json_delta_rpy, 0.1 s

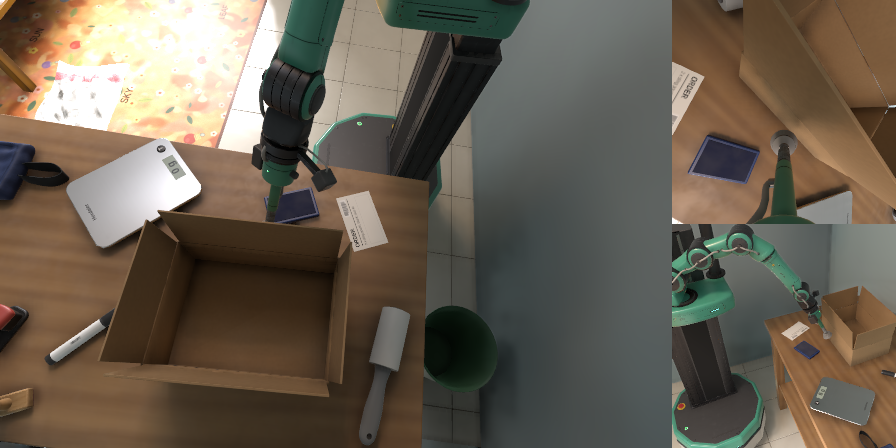R 310 566 83, 17 39 -90, 60 69 41, 40. Camera 214 793 673, -5 -40 -92, -100 -6 8

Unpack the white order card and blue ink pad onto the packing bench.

{"arm": {"position": {"x": -3.3, "y": -7.9, "z": 16.0}, "rotation": {"roll": -0.2, "pitch": 0.0, "yaw": 0.0}}}
